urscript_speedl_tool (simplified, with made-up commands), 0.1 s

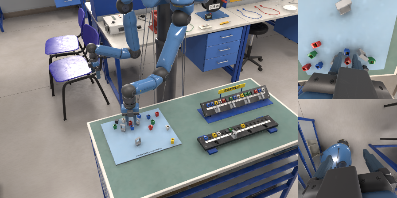R -439 1156 1778, 0 100 0, -52 0 86, 94. L -128 1080 1149, 0 100 0, -100 0 -7, 32. Base. Camera 1148, -2 62 78, 100 3 0

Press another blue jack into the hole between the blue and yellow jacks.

right: speedl(in_tool([0.000, 0.000, 0.000, 0.00, 0.00, 0.00]), a=5)
right: rq_move(0)
left: speedl(in_tool([0.000, -0.005, 0.074, 0.00, 0.00, 0.00]), a=5)
left: rq_move(172)
set_base([0.000, 0.000, 0.00])
